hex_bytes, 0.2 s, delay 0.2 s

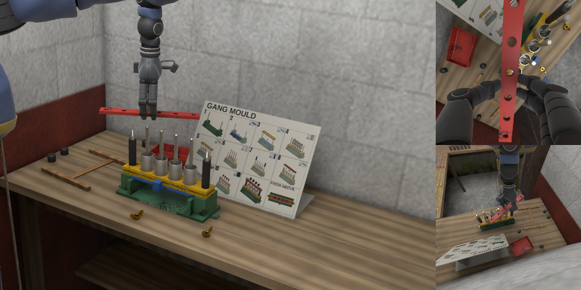R -179 581 1627, 0 100 1, 0 1 -100, 26, tips 0 -24 176, 15 24 178, -15 24 178. Base. Camera 860, 2 39 92, 100 -6 0

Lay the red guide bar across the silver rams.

95D84085C7F77FE9F5ED5800800800800800800800800800800800800
